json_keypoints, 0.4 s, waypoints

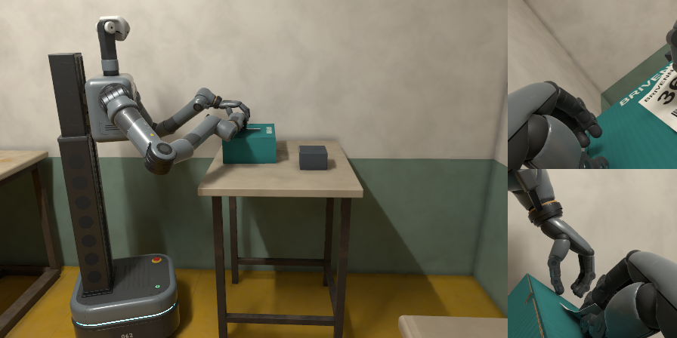R 565 8 930, 38 69 -62, 29 54 79, 0, tips 17 44 122, 24 55 124, 6 59 124, -13 55 120. L 613 138 937, 49 -14 -86, -83 24 -50, 21, tips 17 -31 122, 26 -69 124, 6 -69 124, -15 -70 121. Base. Camera 209 -1752 1318, 22 92 -31, 97 -24 -1
{"right": {"points": [519.5, -74.5, 1003.5, 562.5, 2.7, 921.7, 568.3, 13.5, 937.4], "thumb": [16.9, 43.6, 122.1], "index": [24.2, 54.6, 124.4], "middle": [5.6, 58.5, 124.1], "ring": [-13.3, 55.2, 120.3]}, "left": {"points": [554.9, 155.0, 1041.0, 596.0, 143.2, 926.9, 630.3, 133.2, 947.9], "thumb": [17.0, -31.1, 122.4], "index": [25.6, -69.4, 124.4], "middle": [5.6, -68.8, 124.3], "ring": [-14.6, -69.5, 121.1]}, "base": [0.0, 0.0, 0.000]}

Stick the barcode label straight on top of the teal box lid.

{"right": {"points": [522.0, -74.0, 1000.4, 564.8, 3.2, 918.5, 570.6, 14.0, 934.2], "thumb": [18.9, 51.6, 119.2], "index": [23.2, 46.9, 121.4], "middle": [5.6, 55.6, 123.0], "ring": [-13.2, 55.2, 120.3]}, "left": {"points": [559.1, 154.6, 1032.9, 592.3, 145.1, 914.3, 640.8, 131.0, 943.4], "thumb": [16.1, -13.7, 124.6], "index": [25.3, -69.5, 124.4], "middle": [5.6, -69.1, 123.9], "ring": [-15.0, -69.7, 121.2]}}
